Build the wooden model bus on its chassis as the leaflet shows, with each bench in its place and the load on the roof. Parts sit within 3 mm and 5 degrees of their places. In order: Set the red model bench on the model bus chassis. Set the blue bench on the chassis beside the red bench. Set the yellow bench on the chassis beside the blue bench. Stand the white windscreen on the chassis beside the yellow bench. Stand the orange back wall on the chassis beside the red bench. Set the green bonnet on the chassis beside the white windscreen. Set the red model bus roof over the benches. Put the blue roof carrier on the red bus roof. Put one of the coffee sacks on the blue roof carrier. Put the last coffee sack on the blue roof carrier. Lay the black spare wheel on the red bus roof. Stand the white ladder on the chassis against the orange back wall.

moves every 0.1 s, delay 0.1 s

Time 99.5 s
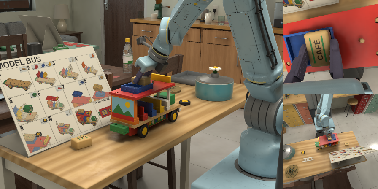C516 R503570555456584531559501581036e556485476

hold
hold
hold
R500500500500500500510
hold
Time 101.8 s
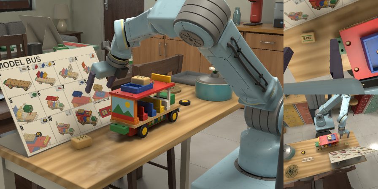C516 R473574532467587536573500568072e533513447

R479549484
R484548488500501500500
R490538492500501500500
R494526495
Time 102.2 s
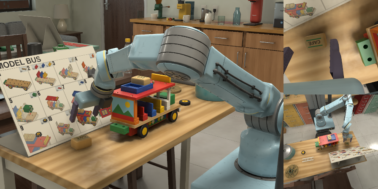C516 R464595525469588537576499565072e524529440

R497513498
hold
hold
hold
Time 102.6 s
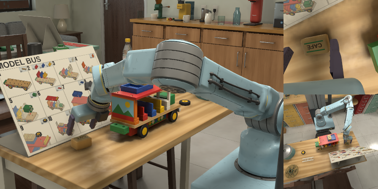C516 R462602523469588537577500564072e521534439

R499503498500499500500
R498508496
R498514497
R499518498500500501496
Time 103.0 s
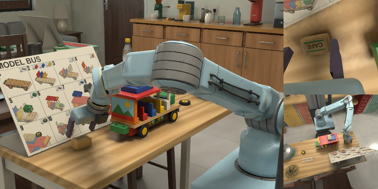C516 R461604522469588537576500565072e521534439

R500517499
R499512499500500500490
R498506499
R497502498
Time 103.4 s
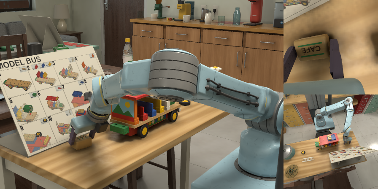C516 R461611522469587537576500565061e519539439

hold
hold
R500500500500500500460
R500500500500500500460
